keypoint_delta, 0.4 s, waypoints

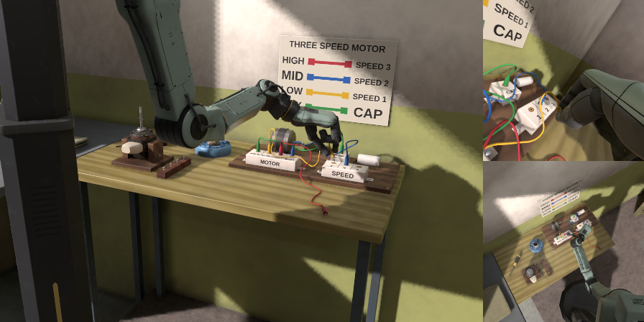R 272 417 1319, 39 92 8, 92 -38 -10, 0, tips 19 43 149, 22 68 151, 8 54 78, -14 51 69. Base. Camera 1330, 1 33 94, 100 -2 0

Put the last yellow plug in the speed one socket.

R514498507493495541500497528t502507498i501493497m500500500r500500500 B500500501
